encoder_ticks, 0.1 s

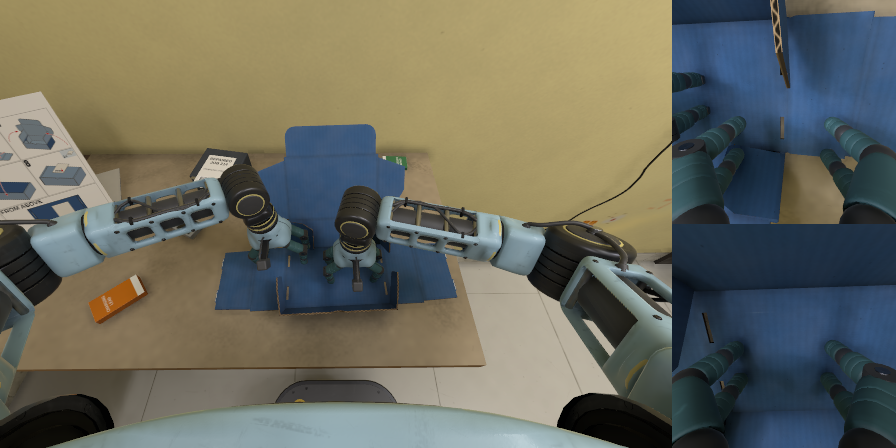R joints 56 25 -83 102 59 -89 -16, 388 -36 16, 0 0 -100, -3 100 0, 78, tips 18 -47 131, 19 48 131, -19 47 131, -19 -47 131. L joints 59 44 -81 107 69 -78 -25, 420 117 35, 0 -14 -99, -4 99 -14, 75, tips 19 47 131, 19 -45 131, -19 -50 131, -19 47 131. Torso joints 672. Base. Head 0 56. Camera 122 1 600, 56 0 -83, 0 -100 0
2685,2328,1108,3207,2714,1036,1865,78,18,-47,131,19,48,131,-19,47,131,-19,-47,131,2724,2544,1127,3269,2833,1165,1763,75,19,47,131,19,-45,131,-19,-50,131,-19,47,131,672,0,0,2048,2047,2684

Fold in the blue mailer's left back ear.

2676,2330,1099,3201,2703,1050,1861,79,19,-49,131,19,47,132,-19,46,131,-19,-44,132,2732,2503,1130,3210,2838,1164,1743,77,19,47,131,19,-47,131,-19,-55,130,-19,47,131,671,0,0,2048,2046,2684
